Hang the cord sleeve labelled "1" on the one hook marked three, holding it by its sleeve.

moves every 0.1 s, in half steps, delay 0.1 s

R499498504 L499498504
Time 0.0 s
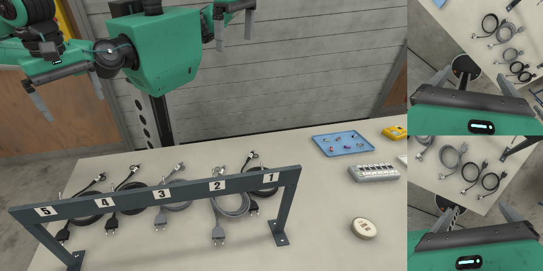C538 R420563365500600500432500427110e332527390 L517545405500600501432501427110e561504486

L498506500
L496518493500502500496
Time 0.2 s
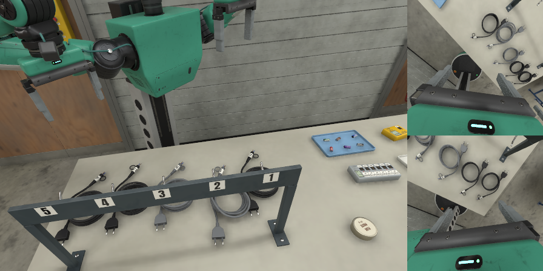C538 R420563365500600500432500427110e332527390 L517545405500600501432501427110e561504486

L492540484500506500500
L486562472500514500488
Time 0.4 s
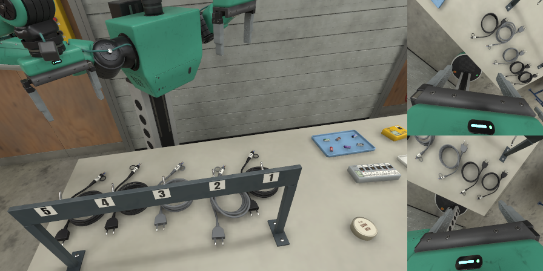C538 R420563365500600500432500427110e332527390 L516547403500600501431501427106e561505485

L482578465500522500500
L480584462498530500488e494546455
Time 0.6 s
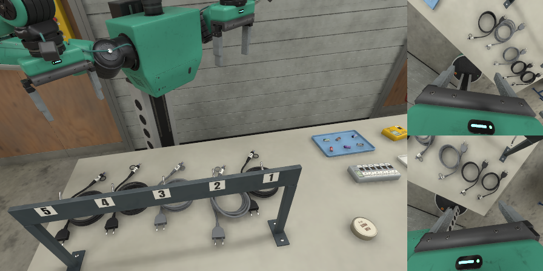C538 R420563365500600500432500427110e332527390 L514555399500600501427501432096e561508482

L482586463498534500500e492544457
L484584465498536500486
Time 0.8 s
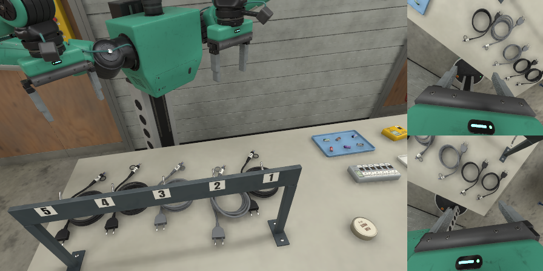C538 R420563365500600501432500427110e332527390 L512565395500600501419501441084e560513477

L483582467500536502500
L483582469500536500487
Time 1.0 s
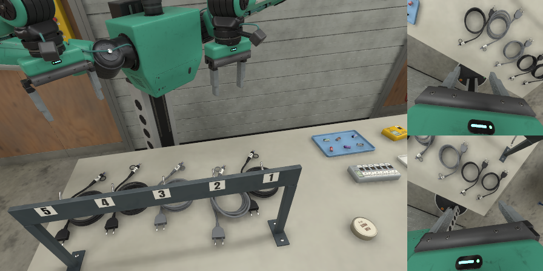C538 R420563365500600500432500427110e332527390 L511574391500600501412500453070e560518472

L487580470498534500500
L486576472498536500489
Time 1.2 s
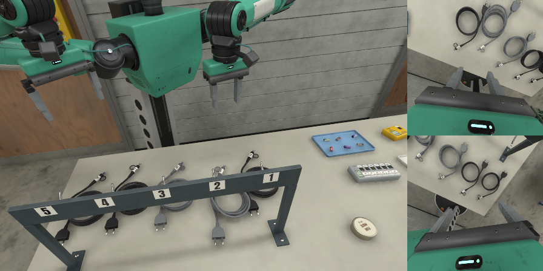C538 R420563365500600500432500427110e332527390 L509583387500600501406501465057e559524468

L487572476498536500500
L487570478498536500494
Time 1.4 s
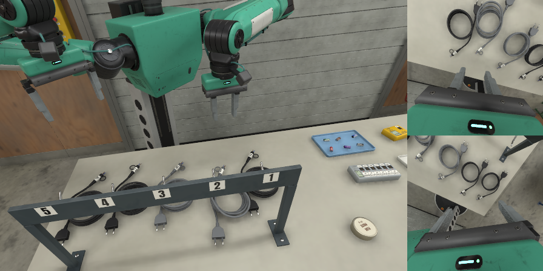C538 R420563365500600500432500427110e332527390 L507591384500600501403500478046e558530465

L491566479500534500500
L490564481500534500500e483538475
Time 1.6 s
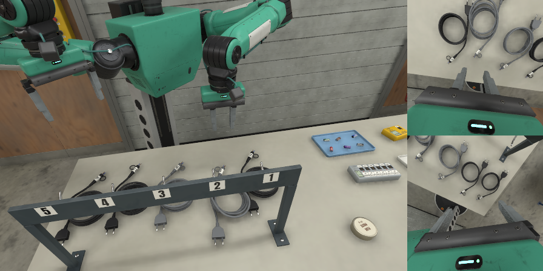C538 R420563365500600500432500427110e332527390 L506598382500600500400500491040e557535462

L494562484498536500500
L493560488498536500500
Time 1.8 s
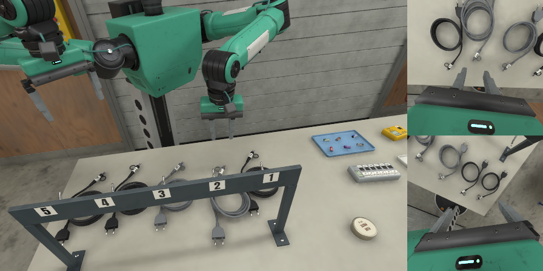C538 R420563365500600500432500427110e332527390 L505606379500600501400500504040e555539459

L494556490498536500500
L494554490500536500500
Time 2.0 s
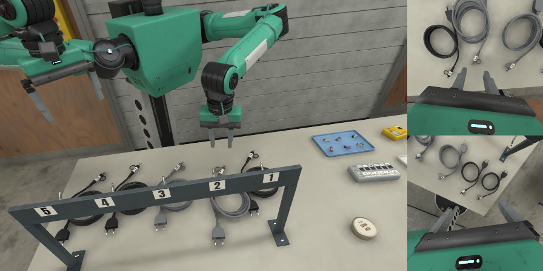C538 R420563365500600500432500427110e332527390 L505612378500600500401500517040e554543457

L496554493500532500500
L497554495500526500500
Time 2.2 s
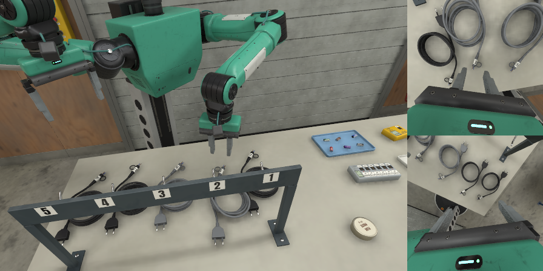C538 R420563365500600500432500427110e332527390 L504618376500600501405500530040e553547456

L498546500498518500500
L498532501
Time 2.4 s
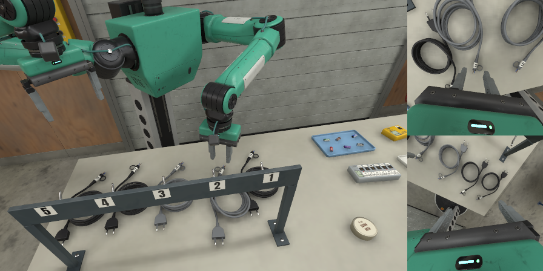C538 R420563365500600500432500427110e332527390 L504624376500600501408500538040e553551455

L500518502
hold
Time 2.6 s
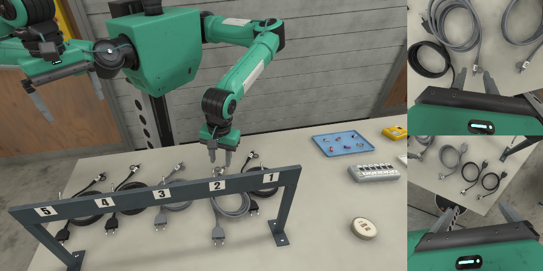C538 R420563365500600500432500427110e332527390 L504627376500600500408500540040e552553454

hold
hold
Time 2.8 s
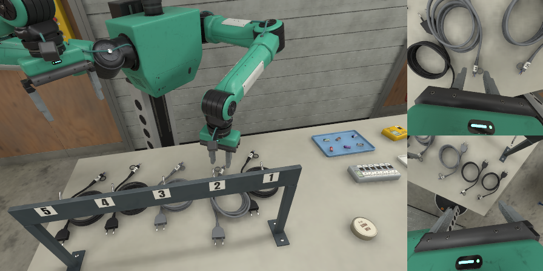C538 R420563365500600500432500427110e332527390 L504628376500600500408500540040e552554454

hold
hold
L501496506
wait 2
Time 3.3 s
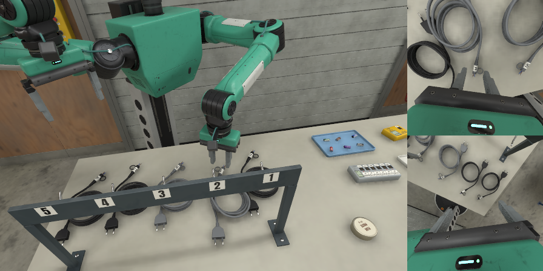C538 R420563365500600500432500427110e332527390 L504627376500600500408500540040e553554454

hold
L496508499500500500493
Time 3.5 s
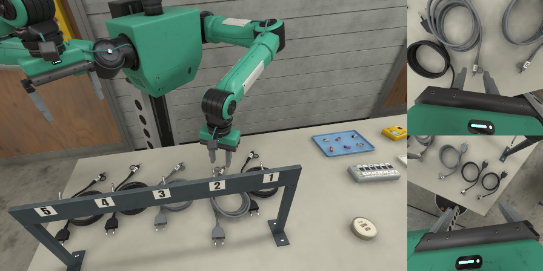C538 R420563365500600500432500427110e332527390 L504627376500600500408500540040e553554455

L495522497500500500488
L494540499
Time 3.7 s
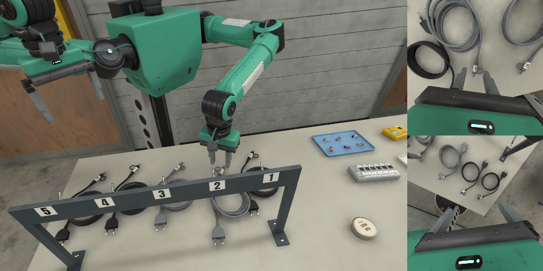C538 R420563365500600500432500427110e332527390 L503629376500600500408500540030e552554454

L496550499
L500546502
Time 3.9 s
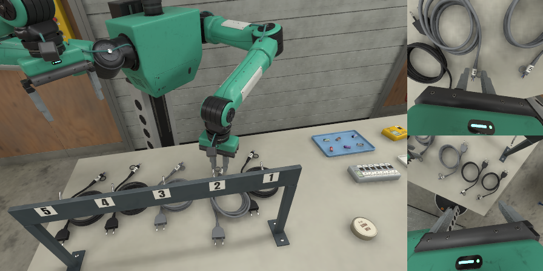C538 R420563365500600500432500427110e332527390 L503634375500600500408500540028e551557453

L500536502
L500522502
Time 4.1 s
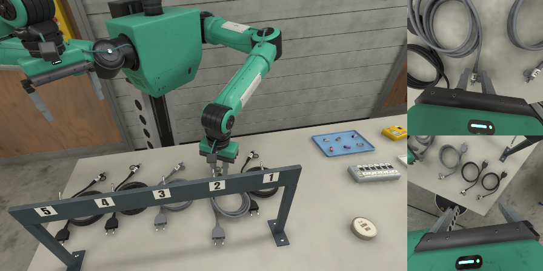C538 R420563365500600500432500427110e332527390 L503639375500600500408500540028e551560453

L500514502
hold
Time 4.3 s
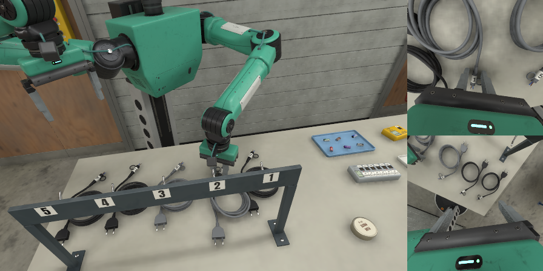C538 R420563365500600500432500427110e332527390 L502641375500600500408500540028e550562453

hold
L499498504500500500472
hold
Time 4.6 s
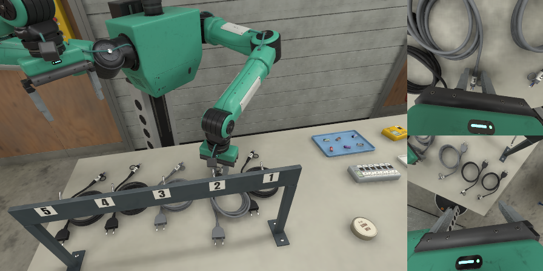C538 R420563365500600500432500427110e332527390 L502641375500600500408500540028e550562453

hold
L501498502
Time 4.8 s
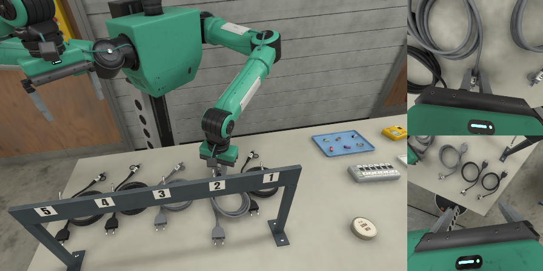C538 R420563365500600500432500427110e332527390 L502641375500600500408500540010e550562453

hold
hold
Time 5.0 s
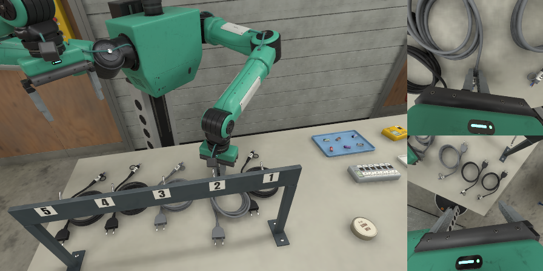C538 R420563365500600500432500427110e332527390 L502641375500600500408500540010e550562453

L500490502
L500480502
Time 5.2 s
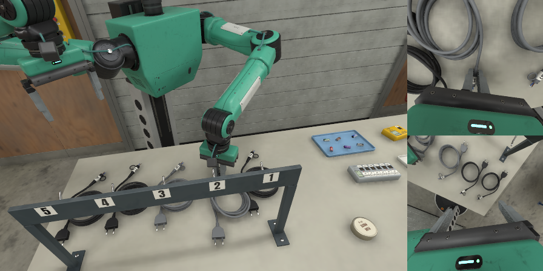C538 R420563365500600500432500427110e332527390 L502641375500600500408500540011e550562453

L499462504
L497450503
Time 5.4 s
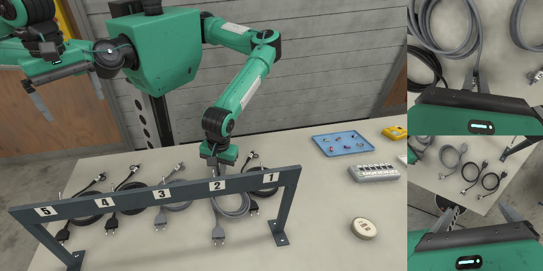C538 R420563365500600500432500427110e332527390 L502640375500600500408500540011e550561453

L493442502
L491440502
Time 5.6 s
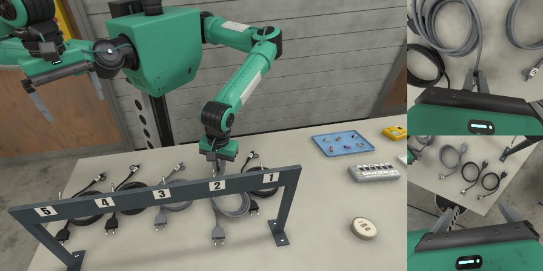C538 R420563365500600500432500427110e332527390 L502635375500600500408500540010e551558453

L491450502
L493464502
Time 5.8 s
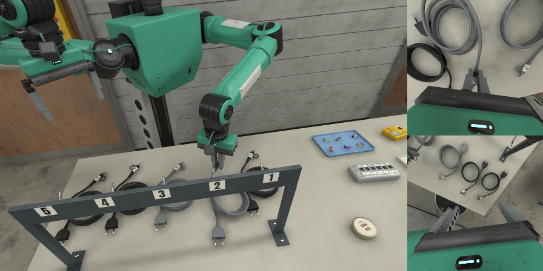C538 R420563365500600500432500427110e332527390 L501628375500600500408500540011e551555453

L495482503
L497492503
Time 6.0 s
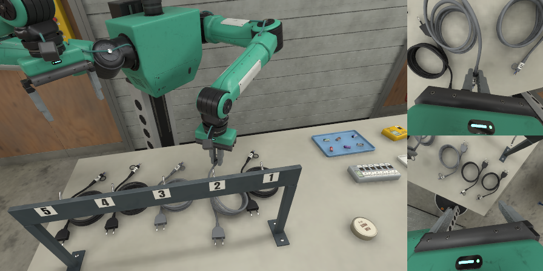C538 R420563365500600500432500427110e332527390 L500625375500600500408500540011e550553453

hold
hold
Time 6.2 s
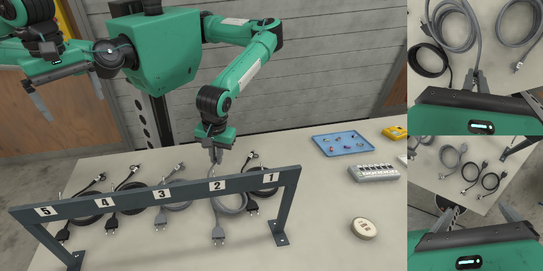C538 R420563365500600500432500427110e332527390 L500624375500600500408500540010e550553453

L502496500496492501500
L500492500491482502500e507490506
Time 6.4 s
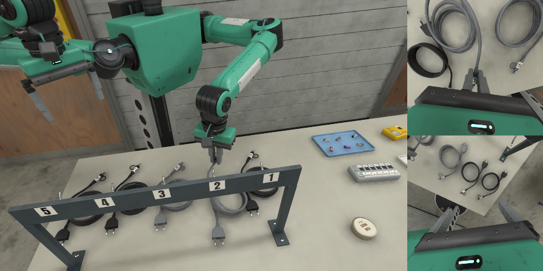C538 R420563365500600500432500427110e332527390 L500624375500600500408500540011e550553453

L499480498483470502500
L495466495479458503500
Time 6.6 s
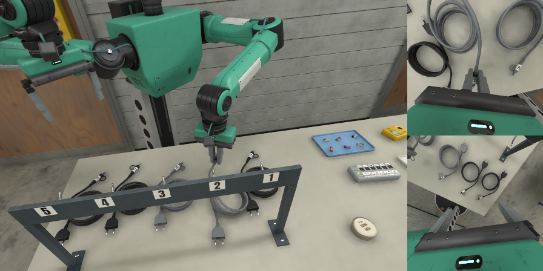C538 R420563365500600501432500427110e332527390 L500623375500600497406501534011e551552454

L490452489476450507500
L487442487473446508500
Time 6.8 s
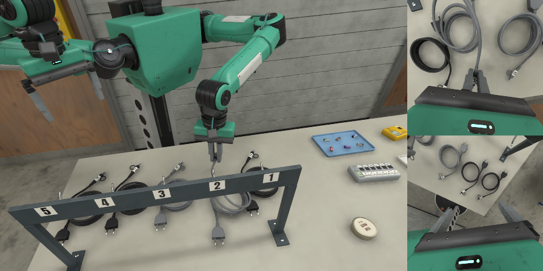C538 R420563365500600500432500427110e332527390 L500620374500599490402502520010e553549456

L483442484473446510500
L479444483474448514500
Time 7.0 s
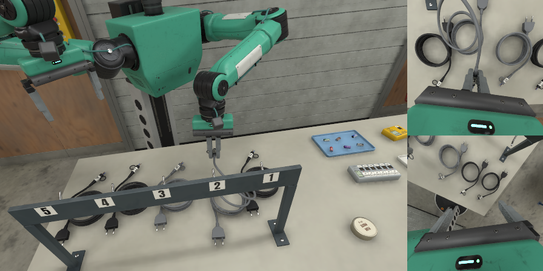C538 R420563365500600500432500427110e332527390 L499615372500598480400500499011e555545457

L478448480473448516500
L477452478473448518500
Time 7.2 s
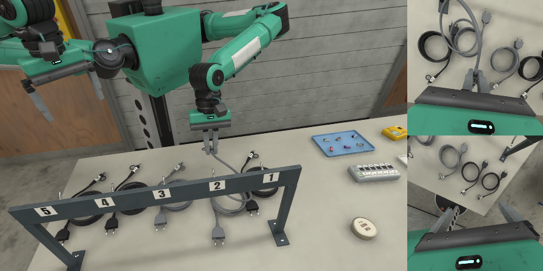C538 R420563365500600500432500427110e332527390 L496609370500596471402494480011e555541458

L473456477472450522500
L471458476474452524500
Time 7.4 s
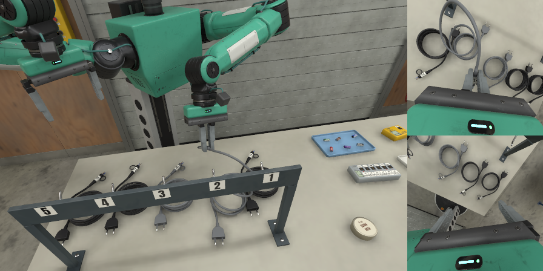C538 R420563365500600500432500427110e332527390 L494604367501592462408486463010e555539459

L471462475473452526500
L472464473473452528500
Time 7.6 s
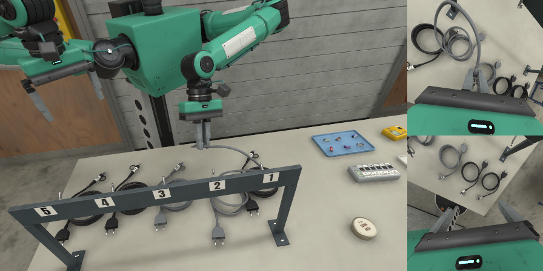C538 R420563365500600500432500427110e332527390 L491600364500588453418473449011e554537459

L472468473472454530500
L472472471472456530500
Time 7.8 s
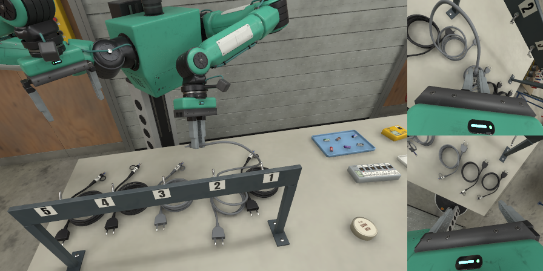C538 R420563365500600500432500427110e332527390 L488596361500583445432460439011e553537458

L470476470473458535500
L472478471473460537500
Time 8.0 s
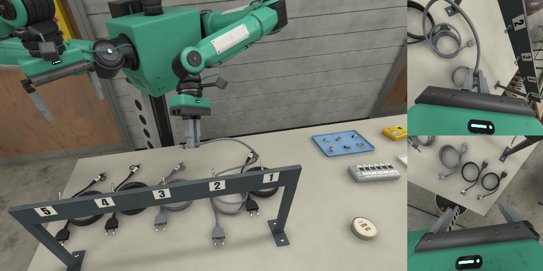C538 R420563365500600500432500427110e332527390 L485593358501578437448447434010e552538457

L476480470472462539500
L477484468472464540500
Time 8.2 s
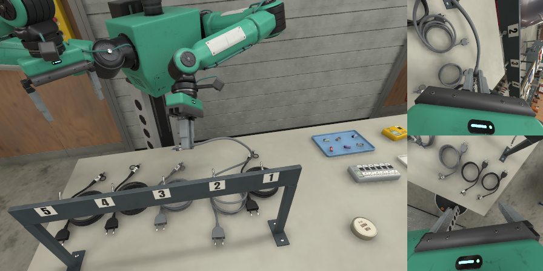C538 R420563365500600500432500427110e332527390 L482591354501571430466434433011e551541455

L479488468472466540500
L481490467473466543500
